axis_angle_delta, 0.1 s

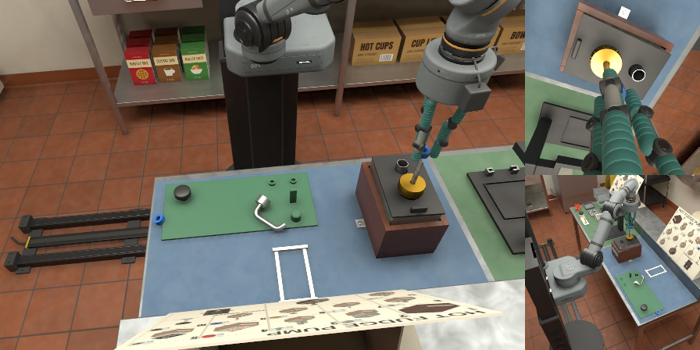R 586 259 1044, -1 0 -100, -41 -91 0, 25. Base. Camera 1081 -63 1571, -66 3 -75, 8 100 -3

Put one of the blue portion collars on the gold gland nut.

position: 0.3 0.4 0.0; rotation: 0.22 -0.85 -0.48 0.5; gripper: 1.5
